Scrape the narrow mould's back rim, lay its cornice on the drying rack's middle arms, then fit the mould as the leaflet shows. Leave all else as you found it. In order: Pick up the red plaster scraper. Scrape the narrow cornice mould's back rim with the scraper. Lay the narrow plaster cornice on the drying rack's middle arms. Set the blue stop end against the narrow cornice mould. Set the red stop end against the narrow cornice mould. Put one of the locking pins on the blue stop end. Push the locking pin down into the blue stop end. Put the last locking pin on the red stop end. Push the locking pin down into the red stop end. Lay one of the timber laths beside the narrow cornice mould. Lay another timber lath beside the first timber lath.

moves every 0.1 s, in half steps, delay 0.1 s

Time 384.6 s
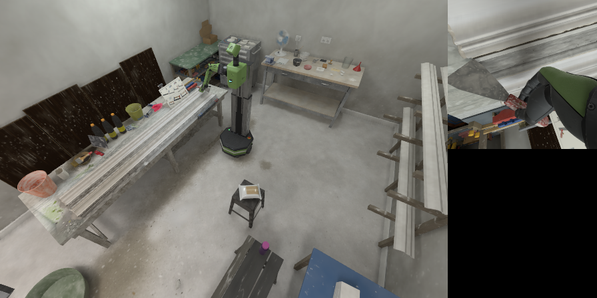C550 R402891882473520594460586470016t513531624i520561624m505563624r488563622e451792840

R474502454498494502500
R469498442500492502500t505530487i500487495
R469496442500492502500
R467496443498490502500
R467498443498490502500
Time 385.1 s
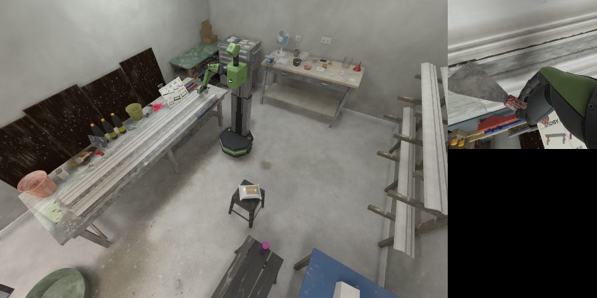C550 R396892870466522592461585465016t513531624i520561624m504563624r488564622e448792838

R469498446498492502500t506530487r500494498
R467496445498492502500
R467496445498492502500
R469496444500492502500
R469496446500492502500
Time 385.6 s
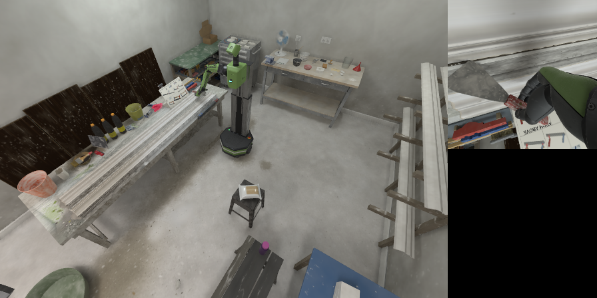C550 R387892855458523588463584461016t513531624i520561624m504563624r488565622e444793835

R467496445498492502500t507530487
R467496445498492502500
R469496444498494504500
R469496446498494504500
R467494447498494502500
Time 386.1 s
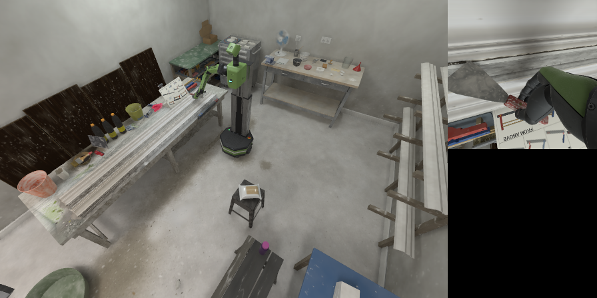C550 R380892840452523585465584458016t513531624i520561624m504563624r488565622e442798832

R467494447498494502500t508531486
R467494447498494502500
R468494449500496502500
R468496449500496502500
R466496449498496502500
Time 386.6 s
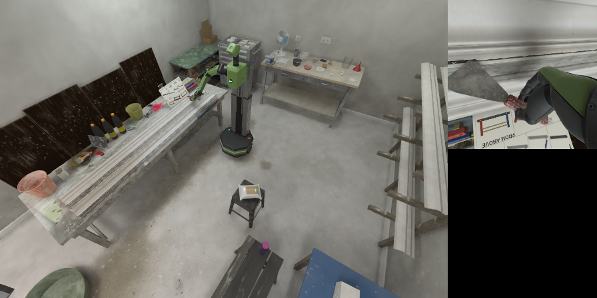C550 R371891825447522582466583456016t514531624i520561624m504563624r488565622e441804827

R466494451
R466494451498498502500
R466496451t509531486
R466494451498498502500
R466496453496498500500
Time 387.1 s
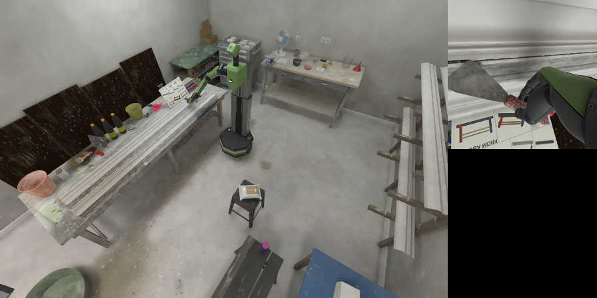C550 R363891811445522581467583455016t514531624i520561624m504563624r488565622e439813819

R464496453
R466496453496498500500
R464494455496498500500
R466496457496498500500
R466496455494498501500
